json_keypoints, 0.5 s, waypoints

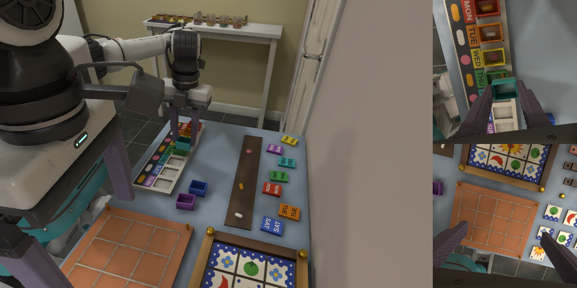R 318 -209 224, 0 0 -100, 0 -100 0, 128. L 316 193 73, -6 -4 -100, 100 -8 -5, 42. Base. Camera 474 -357 504, -9 78 -62, 99 14 3
{"right": {"points": [317.9, -208.4, 343.7, 317.8, -134.5, 223.6, 317.8, -282.5, 223.8]}, "left": {"points": [322.6, 198.3, 192.9, 346.7, 190.8, 71.6, 285.2, 195.7, 74.7]}, "base": [0.0, 0.0, 0.000]}

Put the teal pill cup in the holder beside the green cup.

{"right": {"points": [317.5, -208.0, 343.4, 317.5, -134.1, 223.4, 317.5, -282.1, 223.4]}, "left": {"points": [305.4, 166.2, 174.2, 324.2, 155.8, 52.8, 267.9, 162.2, 56.8]}, "base": [-0.5, -0.1, 0.000]}
